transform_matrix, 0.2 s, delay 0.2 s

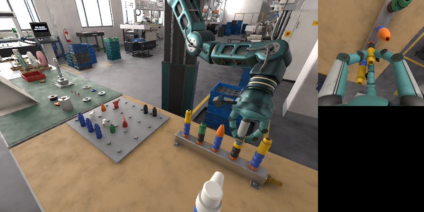R 413 388 123, 2 1 -100, -97 25 -1, 15, tips 0 -16 151, 14 8 151, -14 8 151. Base. Camera 815 308 438, -76 -38 -52, -45 89 -1
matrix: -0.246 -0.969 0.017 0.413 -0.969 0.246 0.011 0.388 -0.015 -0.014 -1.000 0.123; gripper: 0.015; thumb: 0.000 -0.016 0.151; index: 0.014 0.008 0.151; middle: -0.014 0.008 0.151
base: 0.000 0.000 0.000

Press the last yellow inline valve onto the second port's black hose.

matrix: -0.246 -0.969 0.010 0.412 -0.969 0.246 0.005 0.387 -0.008 -0.009 -1.000 0.112; gripper: 0.012; thumb: 0.000 0.007 0.138; index: -0.013 -0.009 0.131; middle: 0.015 -0.010 0.130
